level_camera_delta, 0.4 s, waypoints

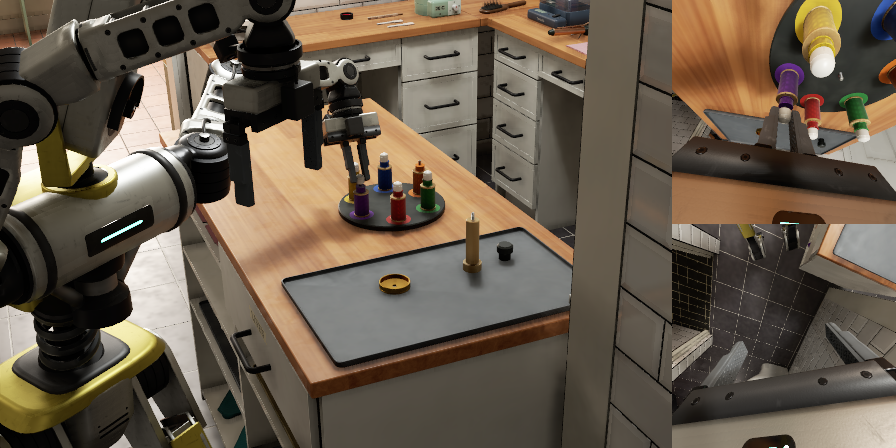R -84 416 1001, 0 100 0, 60 0 80, 110. L 10 750 1783, 15 87 -48, 96 0 29, 16. Base. Camera 848, -2 43 90, 100 5 0

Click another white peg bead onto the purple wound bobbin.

R500500500 L500504500500500501484 B500500500
